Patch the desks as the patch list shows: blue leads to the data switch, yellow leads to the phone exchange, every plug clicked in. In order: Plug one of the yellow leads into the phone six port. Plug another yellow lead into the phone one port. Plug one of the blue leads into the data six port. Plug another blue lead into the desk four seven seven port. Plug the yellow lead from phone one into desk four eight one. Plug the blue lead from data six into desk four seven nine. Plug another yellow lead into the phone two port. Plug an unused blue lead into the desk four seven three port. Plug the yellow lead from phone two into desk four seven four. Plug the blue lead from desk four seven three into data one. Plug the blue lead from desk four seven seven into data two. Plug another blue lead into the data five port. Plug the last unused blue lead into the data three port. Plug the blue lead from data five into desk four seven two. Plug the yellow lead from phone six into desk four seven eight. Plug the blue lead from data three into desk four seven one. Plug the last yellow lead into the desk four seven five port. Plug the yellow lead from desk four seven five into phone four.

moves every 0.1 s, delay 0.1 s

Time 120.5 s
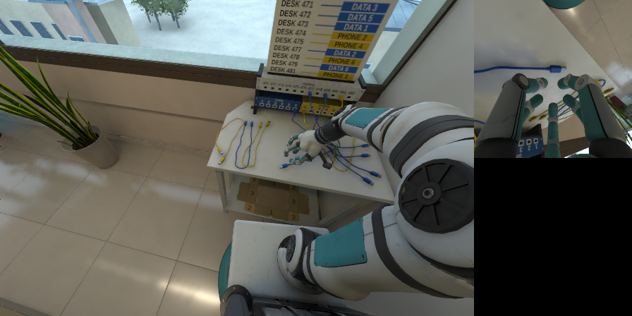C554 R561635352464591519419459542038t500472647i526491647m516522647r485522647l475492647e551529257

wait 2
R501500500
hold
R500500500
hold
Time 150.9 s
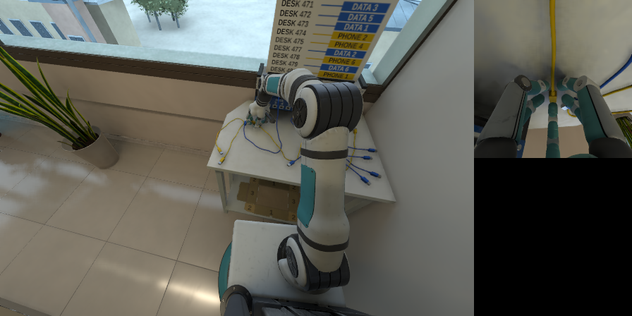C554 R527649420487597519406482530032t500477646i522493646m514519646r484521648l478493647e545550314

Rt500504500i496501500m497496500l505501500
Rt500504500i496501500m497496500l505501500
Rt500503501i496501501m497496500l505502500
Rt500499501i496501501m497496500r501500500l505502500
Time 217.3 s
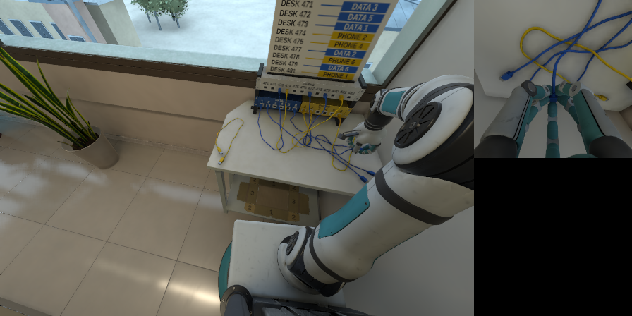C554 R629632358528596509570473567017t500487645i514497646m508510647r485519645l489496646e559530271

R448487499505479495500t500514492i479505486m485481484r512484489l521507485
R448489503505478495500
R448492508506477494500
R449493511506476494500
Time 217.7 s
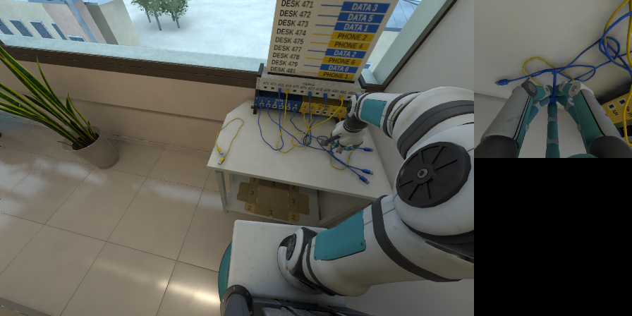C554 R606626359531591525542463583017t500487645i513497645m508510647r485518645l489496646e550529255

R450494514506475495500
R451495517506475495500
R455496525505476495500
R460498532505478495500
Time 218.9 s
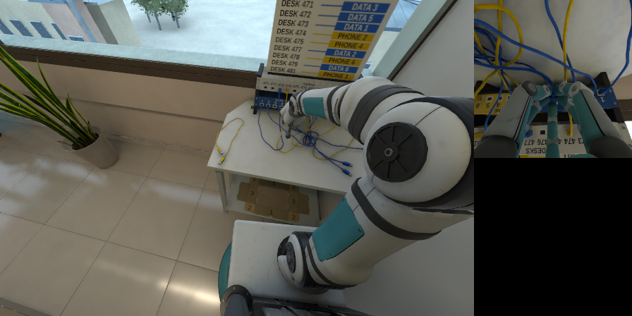C554 R565628406515577562461447575017t500487645i513497645m508510647r485518645l489496646e552532280

R508519527501497498500
R506513516
R504505507t500511493i483504489m488483487r511487491l518506487
R502502502t500509495i486503492m489486490r509490494l515505490
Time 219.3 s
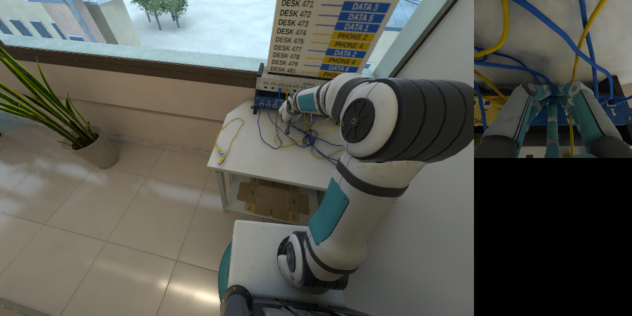C554 R567635416514576563456447573017t500487645i513497645m508510647r485518645l489496646e553535289

hold
R501500500
hold
hold
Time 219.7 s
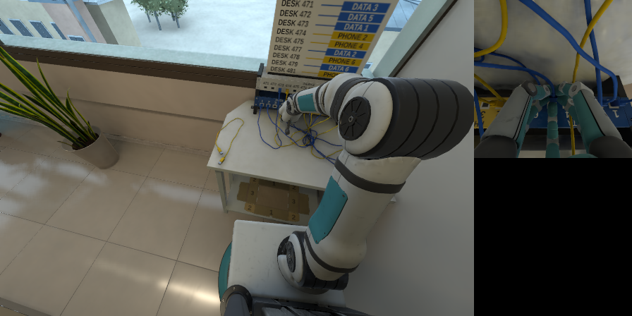C554 R568636417514576563456447573017t500487645i513497645m508511647r485518646l488496646e553535290

hold
R501499499
hold
R502499499
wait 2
R501499499
hold
R501499500
R503498503501499499500
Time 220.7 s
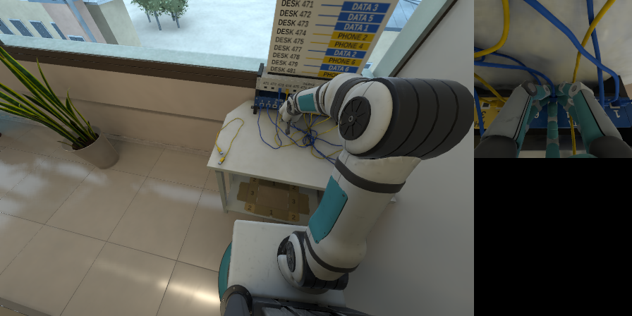C554 R568636417514576563457447573017t500487645i513497645m508511647r485518646l488496646e553535290

R504498506503499499500
R504498508
R504499509
R503499508
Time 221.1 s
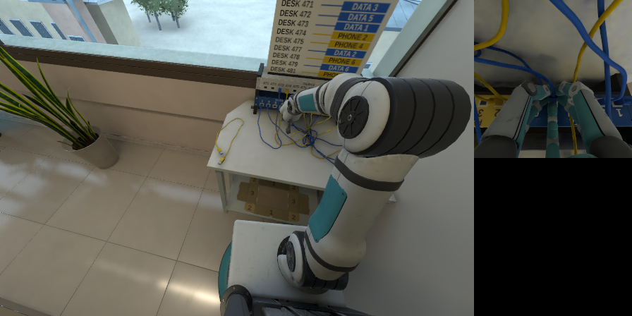C554 R569636419514574565455446571017t500487645i513497645m508511647r485518646l488496646e553536292

R503499507
R503499506502501499500
R503500506504501499500
R503499507505500499500t500511494i483505490m487484488r509488492l517506489
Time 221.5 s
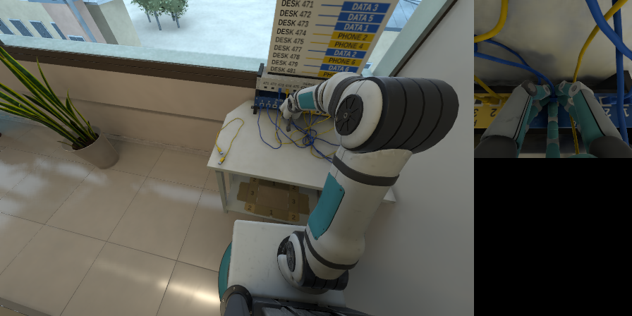C554 R570636423515574566455445571017t500487645i514496646m509510647r486518645l489496646e554537294

R502498506505500499500t500513493i481506488m486483486r510486491l519507487
R502498506t500515491i479507486m485482484r511485489l521508485
hold
hold
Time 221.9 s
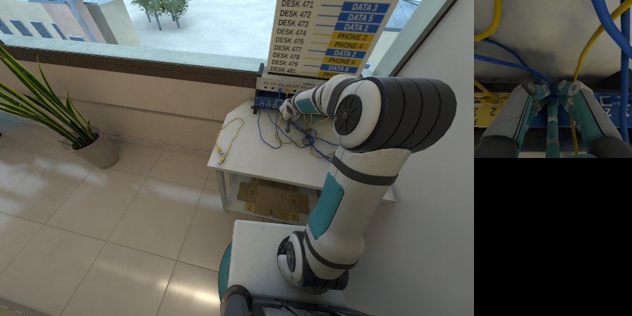C554 R570636424516570569455443568016t500486646i514495646m509509646r486517645l489495646e554537295

R502494504503500500500t500513492i481506488m486485487r510487491l518508487
R502491504t500512494i483506490m487486489r509489493l516507489
R502488503t500511494i485505491m488487489r508490493l515507490
R502487503t500510495i486505492m489488490r507491494l514507491
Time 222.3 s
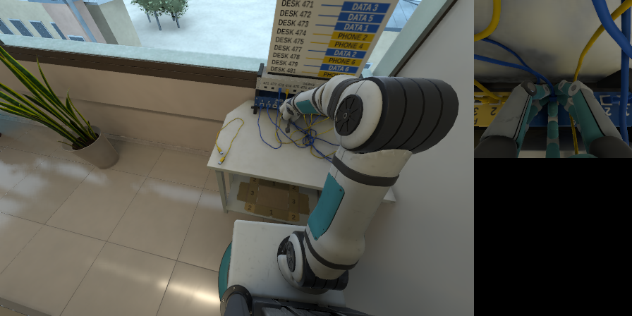C554 R570635423516569570455442568016t500486646i514495646m509509646r487518645l489495646e554537294

R502489506r504495497l514506491
R503493508502499500500i487504493m489488490r500500501
R503494510t500508496m490488491
R504494513i488504494l513505492
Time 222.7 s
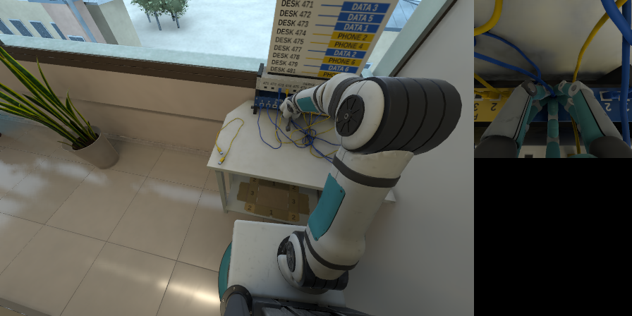C554 R570633424516569570455442568010t500487645i513496645m509510647r493510640l488495647e554537293

R504495512
R504495513
R504495513
Rm489490492
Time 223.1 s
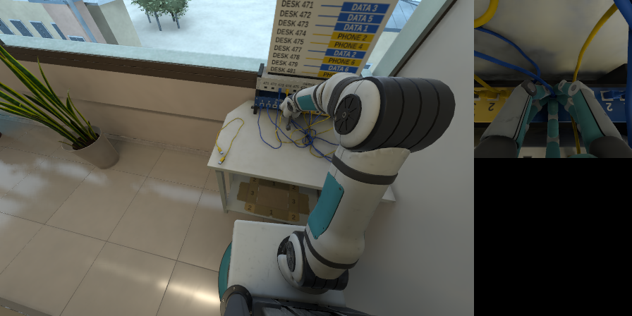C554 R571633426515570570455442568010t500486646i513495645m509509647r492510641l489495646e554537296

Rt500505498i493503497m493494495r497505502l507504495
hold
R504496511t500505498i493503497r497504502l507504496
R502499506t500502499i496502498m495498497r498502502l503503497
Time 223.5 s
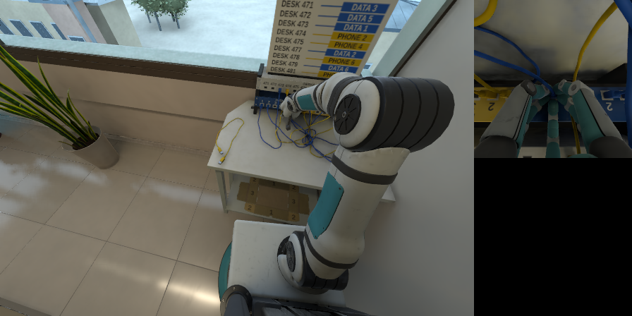C554 R571633426515570570455442568013t500485646i514494646m510509647r491513642l489494646e554537296

R500501500t500497500i502501500m499504499r497503503l496501499
R500502499t500494501i506499501m503508500r498503504l492499500
R500500497t500493501i507498501m503508500l492499500
R499495492t500494501i507498501m504507500r499502502
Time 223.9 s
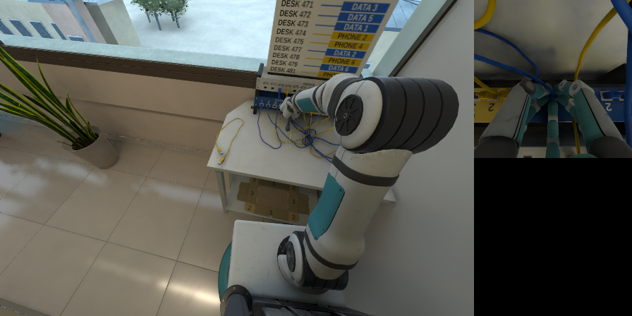C554 R570634425515568571455441567018t500483646i515495645m510512646r489515645l485495646e554537294

R498488485501501500500t500496501i503499501m503505501r499502501l495498502
R496477474502503502500m502504500r499501500l498499501
R493468465502506506500t500498500i502500500r498502500l498499500
R492462459502512511500t500496500i504499500m502504500r497504500l495498500
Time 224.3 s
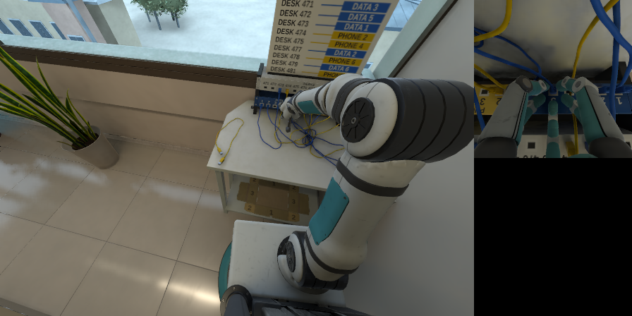C554 R569629418516567572456439567029t500477647i521493647m514519647r487517647l479493647e553534286

R493462455501518515500m502503500
R502470450500524518500i503499500m501501500r498503500l497499500
R511480446498528520500
R519493447496532520500
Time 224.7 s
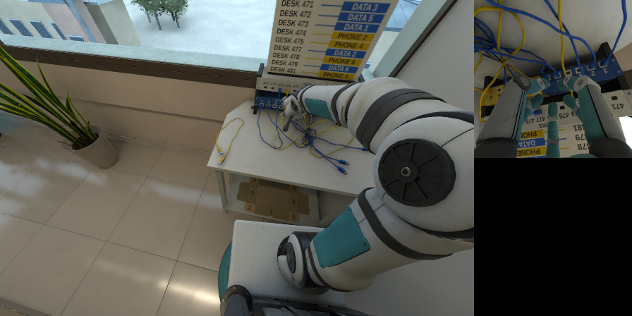C554 R567614400520569569487432572037t500473647i525492647m516522646r485521647l475492647e551529264

R524502450494534520500
R526507453494536519500
R526507454495536518500
R526508455495537517500
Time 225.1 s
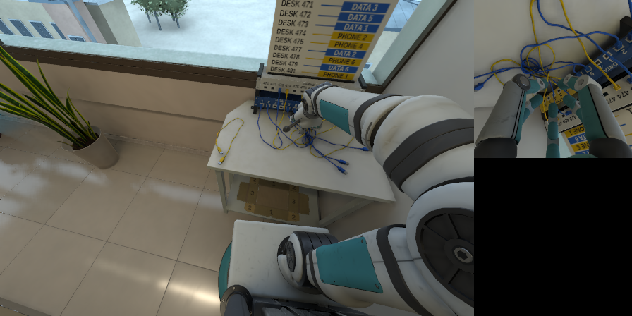C554 R576614378528580553541440569038t500473647i525492647m516522646r484522647l475492646e550529250

R527508458494538516500
R529510463493538514500
R533512469493538513500
R537515477492538512500
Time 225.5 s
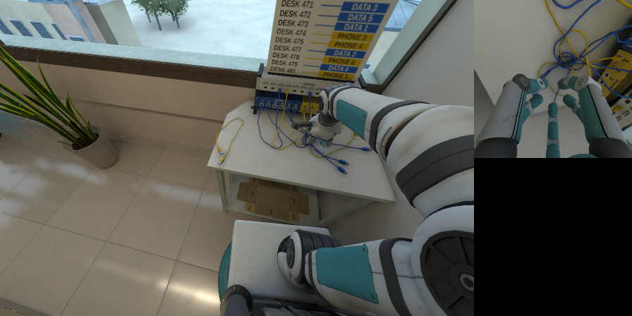C554 R589618358531591527587462532038t500473647i525492647m516522646r484522647l475492646e548529248

R541518483491538511500
R544520486490538510500
R545521487490538509500
R542523489491534507500
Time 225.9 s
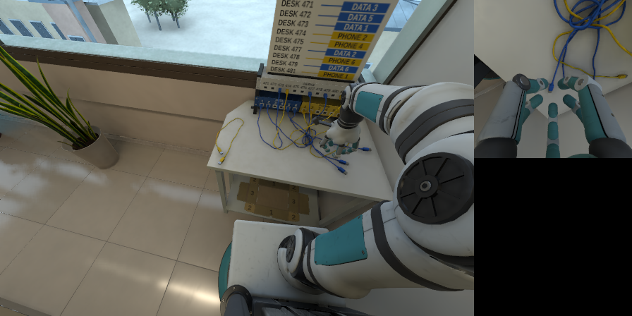C554 R604625350524597502597477489038t500473647i525492647m516522646r484522647l475492646e552529261

R536523490491528506500
R523519493493519504500
R510514496496510502500
R502507498498504501500
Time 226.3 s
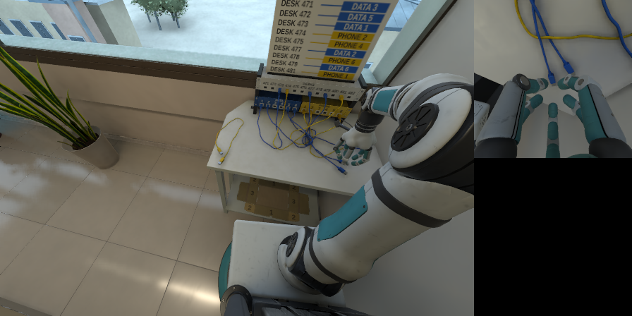C554 R618635346511598482586482452038t500473647i525492647m516522646r484522647l475492646e563532277

R501502499
hold
hold
R500500499
hold
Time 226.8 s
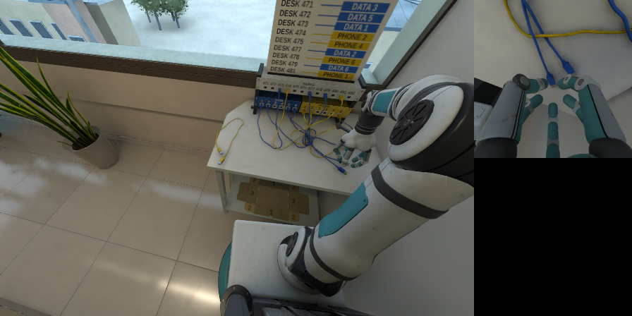C554 R619637345509598480584482450038t500473647i525492647m516522646r484522647l475492646e565533280

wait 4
R499499499
hold
hold
hold
R500493499501499499500
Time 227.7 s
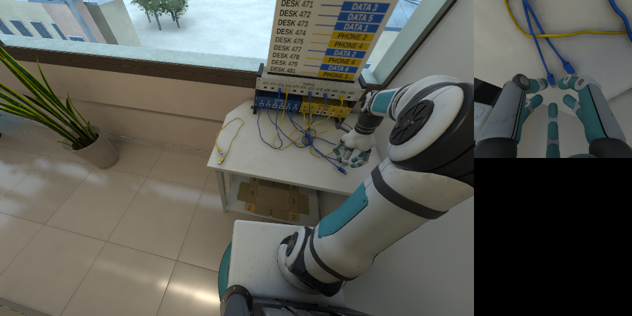C554 R619637345509598480584482450038t500473647i525492647m516522646r484522647l475492646e565533280

R498488498502495499500
R496492497502486499500
R495501496500479500500
R496506497498481501500
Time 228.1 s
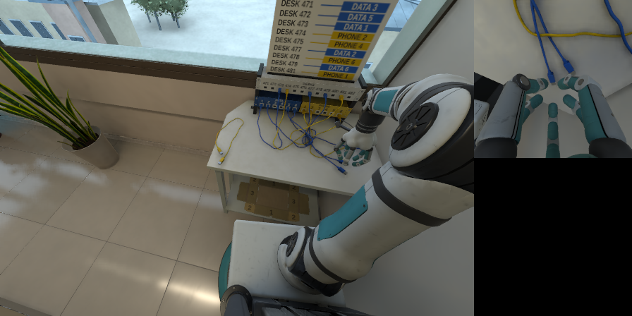C554 R618634345512598483589482458038t500473647i525492647m516522646r484522647l475492646e562532276

R498507498498487501500
R499505499499493501500
hold
hold
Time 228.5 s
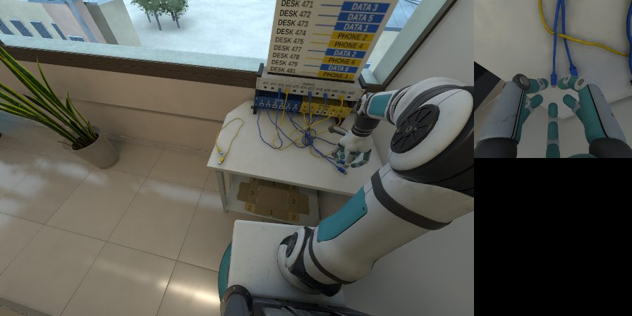C554 R617637344514598484596482478038t500473647i525492647m516522646r484522647l475492646e562532276

hold
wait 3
R501510499
R502519499
R502523499
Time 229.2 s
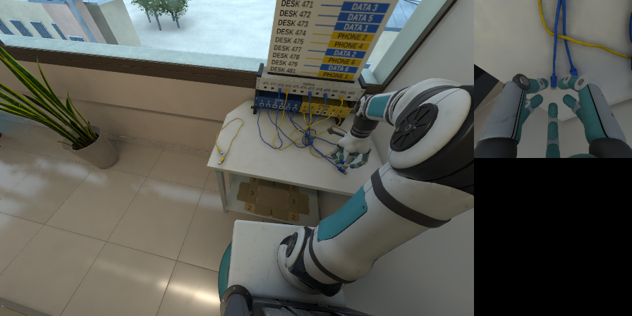C554 R617641344514598483596482478038t500473647i525492647m516522646r484522647l475492646e563532278

R502521499500501500500
R501517499
R500512499
R500508499
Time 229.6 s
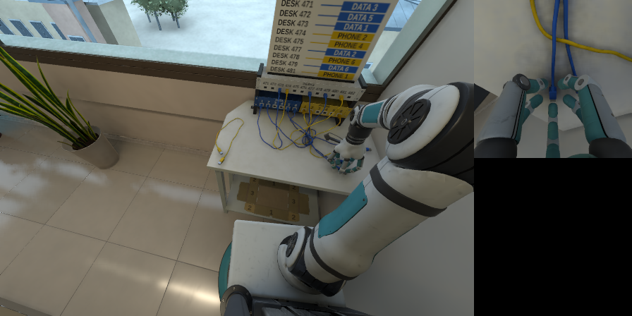C554 R618649344514598483596482477038t500473647i525492647m516522646r484522647l475492646e565533281

R500505499t500499500
R501505499t500503500i497501500m499498500r502497500l503501500
Rt500504501i496501500m498496500r503496500l504501500
Rr501499499l505502500
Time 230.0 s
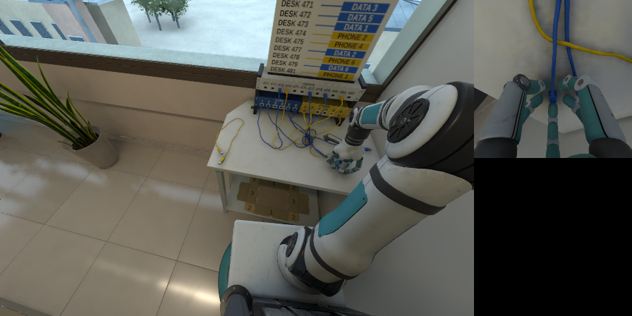C554 R618649345514598484596483477035t500477646i523493646m515521646r484522647l476492647e565534282

Rt500503501i496501501m497496500l505502500
Rt500504500i496501500m497497500l505502500
Rt500503501i496501501m497496500l505502500
Rt500503501i496501501m497496500r500501500l505501500
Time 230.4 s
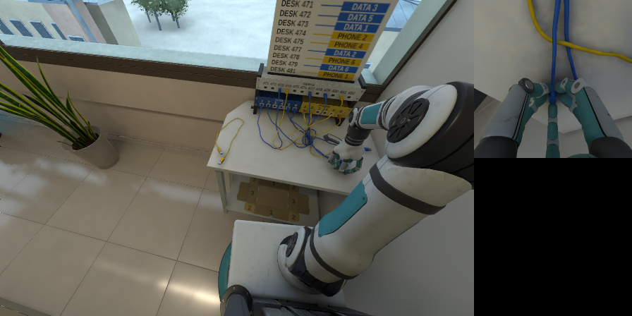C554 R618650345514598483596482477027t500483646i518495646m512517647r483522646l481494647e565534282

Rt500498501i496501501m497496500l505501500
Ri500499500m497496500l505502500
Rm497496500l505502500
R500503498m497496500l501501499
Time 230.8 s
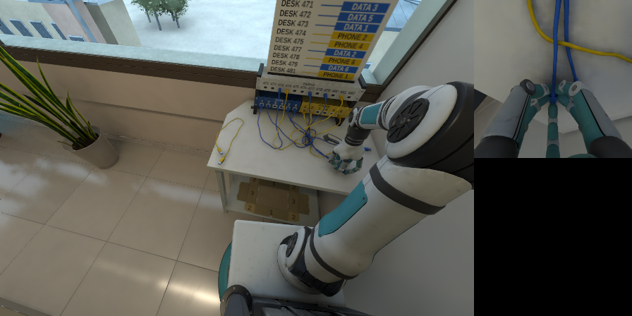C554 R618650345514598484596482477023t500484646i515496646m509512647r483523646l486495647e565534282

Rt500502499i495501498m497496497r502497499l505502497
Rt500508496i487504493m492490492r508490495l514505491
Rt500513493i480506488m488484486r512483490l521507486
R500502499500500500500t500514492i479506486m487482485r513482489l522508484
R500501499l522508485
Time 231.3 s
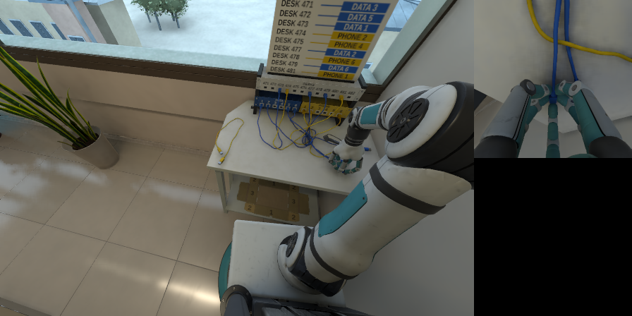C554 R618650345515597483596482477017t500486645i513496645m508510646r486519644l488495646e565534282

R500498499i480506487m487483486r511486492
R500495499
R500491499t500510494i483505489m489486488r509488493l518507487
R500487499t500508496i486504492m491488491r507491495l516506490
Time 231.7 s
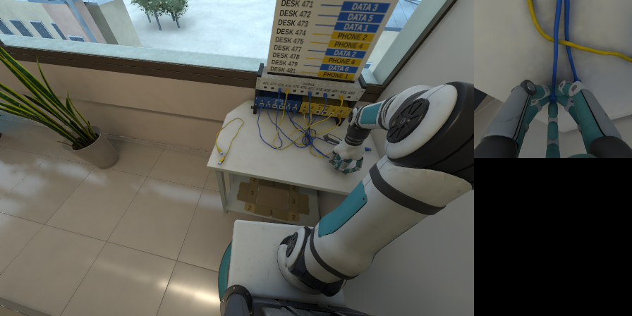C554 R618649344515597483596482477017t500487645i513497645m508510646r486519644l488496646e565533281

R500485499
R500484499
R500486499
hold
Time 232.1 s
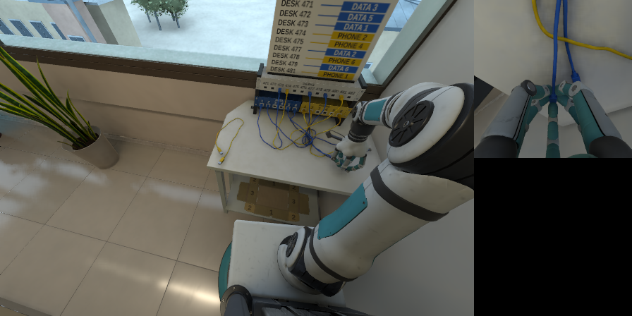C554 R618643344514598483596482477017t500487645i513497645m508510646r486519644l488496647e563533278

hold
hold
hold
R495493498501498499500
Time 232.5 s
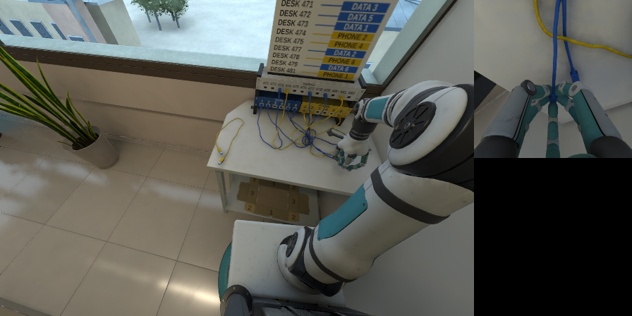C554 R618642344514598483596482477017t500487645i513497645m508510646r486519644l488496647e563532278

R488486498503495498500
R474479499505488496500
R462477501506480495500
R453478504507473494500
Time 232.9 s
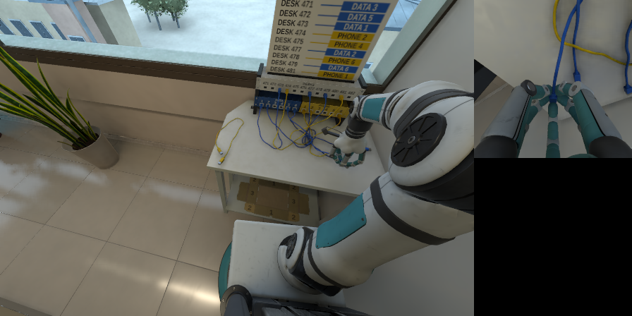C554 R608634345522597493597478493017t500487645i513497645m508511646r486519644l488496647e555529266

R450480506507469493500t500510494i483504490m489485489r508488493l518506488
R449483509507467492500t500511493i481505488m488484487r510487492l520507486
R449486513506466492500t500513493i479506487m487482486r511485491l522508485
R450489518506465492500t500512493
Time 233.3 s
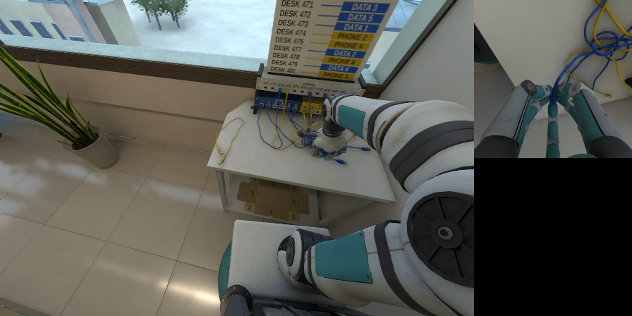C554 R589627349531594512589466530017t500487645i513497645m508511646r486519645l488496646e549529252

R452492522505464492500m487482485
R453494525504464492500r511485490
R454495528504465492500
R455495529505466492500
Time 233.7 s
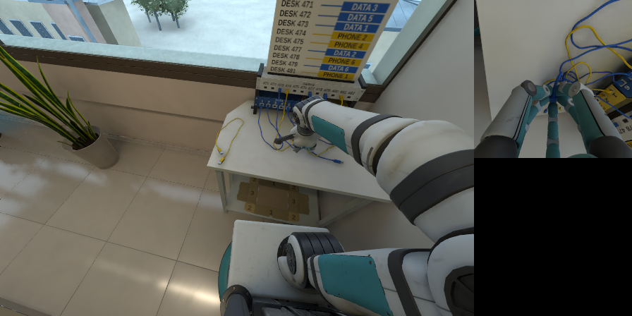C554 R565624361530588538552452570017t500487645i513497645m508511646r486519645l488496646e551530243

R456496531505467491500
R460497535504470491500
R464499540504472490500
R470501544504474490500
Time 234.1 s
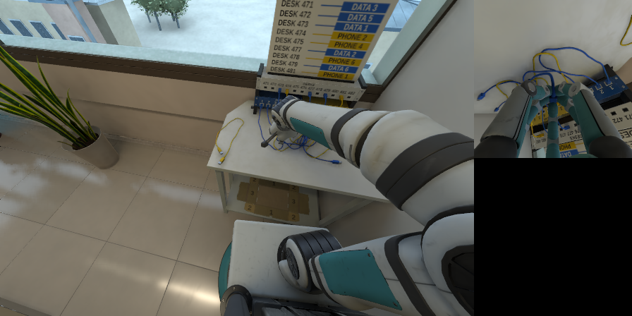C554 R549622374522582553514444581017t500487645i513497645m508511646r486519645l488496647e552529248

R475502547504477491500
R485504551503480491500
R495507552503483491500
R511511550503487491500
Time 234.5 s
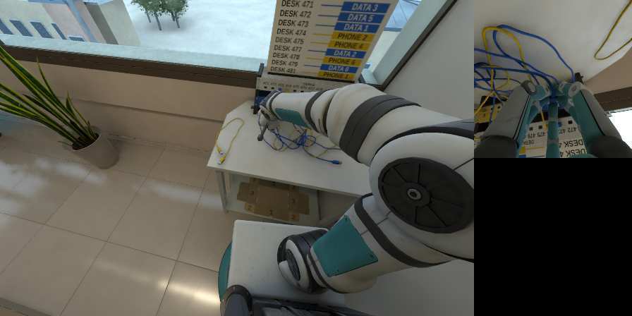C554 R539624395515577562478441578017t500487645i513497645m508511646r486519645l488496647e549529265

R523514546503491492500
R527519541501493493500
R524523535500494494500
R516520525500495495500
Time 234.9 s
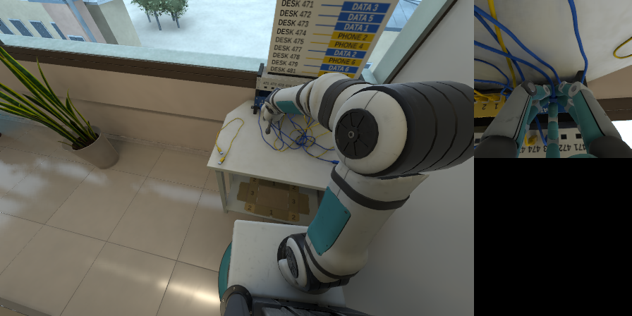C554 R547631414514574566461443572017t500487645i513497645m508511646r486519645l488496647e547533283

R509513515500497497500
R505506507t500510494i483504489m488484488r509487492l519506487
Rt500508496i486503492m490487491r507490495l516505490
R502500500
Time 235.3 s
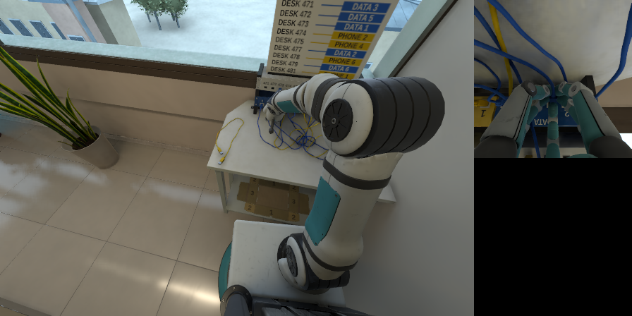C554 R550636420514574566455445571017t500487645i513497645m508511646r486519645l488496647e548536292

R502500500r508490494
Ri485504492m490486490l517506490
hold
hold
